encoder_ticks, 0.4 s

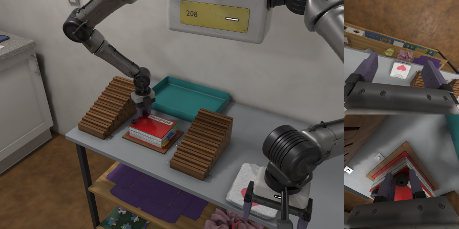R joints -1 59 -109 104 -23 -48 -119, -81 -345 84, 0 0 -100, -82 58 0, 33. L joints 51 45 -56 95 63 -95 41, 536 289 387, 0 0 -100, 0 -100 0, 94. Torso joints 653. Base. Camera 1016 275 943, -75 -33 -57, -40 92 0
2038,2723,810,3229,1787,1498,692,33,2623,2557,1408,3126,2770,963,2509,94,653,0,0,2048

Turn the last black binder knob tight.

2038,2723,811,3229,1788,1498,692,20,2623,2557,1408,3126,2770,963,2509,94,653,0,0,2048
